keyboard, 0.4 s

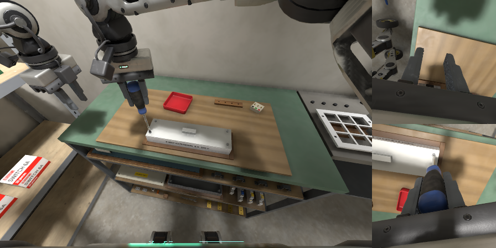R -129 242 286, 1 100 0, -98 1 -20, 29. L -339 281 324, 0 100 0, 19 0 98, 33. Base. Head 0 50. Camera 450, 0 77 64, 100 0 0

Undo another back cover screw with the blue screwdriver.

R> d1 s1 q47 x29
